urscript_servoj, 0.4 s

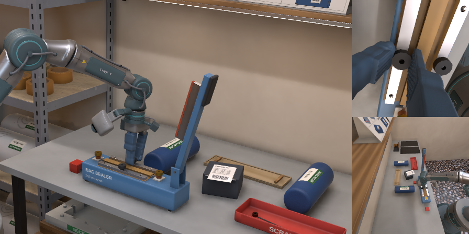R joints 45 32 87 -4 67 -117, 426 -415 95, -12 3 -99, -95 28 12, 22. Torso joints 19. Base. Camera -1101 -1032 854, 90 28 -34, 31 -95 4
servoj([0.7831, 0.5563, 1.5147, -0.0655, 1.1737, -2.0361])
rq_move(192)
set_torso([0.019])
set_base([0.000, 0.000, 0.0000])

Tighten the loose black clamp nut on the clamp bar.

servoj([0.8130, 0.5577, 1.5116, 0.0547, 1.1800, -1.1956])
rq_move(254)
set_base([0.000, 0.000, -0.0001])
